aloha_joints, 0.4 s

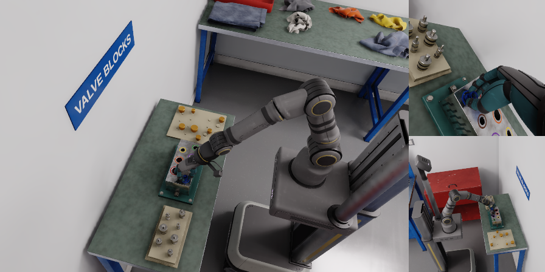R joints -9 20 13 112 -22 11 20, 507 175 104, 0 0 -100, 95 33 0, 11, tips 13 27 104, 21 50 105, 5 52 105. Torso joints 581. Base. Camera 391 687 1018, 8 -62 -78, -97 -24 9
[-0.150, 0.357, 0.221, 1.961, -0.377, 0.196, 0.348, 0.14, 0.013, 0.027, 0.104, 0.021, 0.050, 0.105, 0.005, 0.052, 0.105, 0.581, 0.000, 0.000, 0.000]

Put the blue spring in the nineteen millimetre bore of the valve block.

[-0.154, 0.360, 0.215, 1.964, -0.380, 0.189, 0.351, 0.00, 0.013, 0.028, 0.104, 0.021, 0.049, 0.105, 0.005, 0.051, 0.105, 0.581, 0.000, 0.000, 0.001]
